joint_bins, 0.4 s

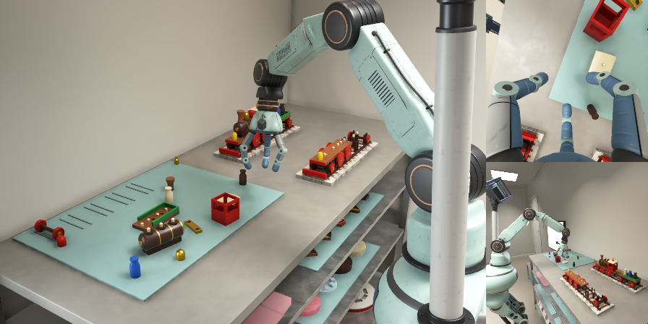R joints 24 35 84 16 67 -24, 486 -166 118, -10 27 -96, 98 -12 -13, 67, tips 0 -42 147, 36 21 147, -36 21 147. Torso joints 286. Base. Camera -183 981 683, 50 -78 -39, -84 -54 1

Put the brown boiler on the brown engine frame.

86 126 131 110 119 180 120 128 128 128 128 128 128 128 128 128 128 128 128 128
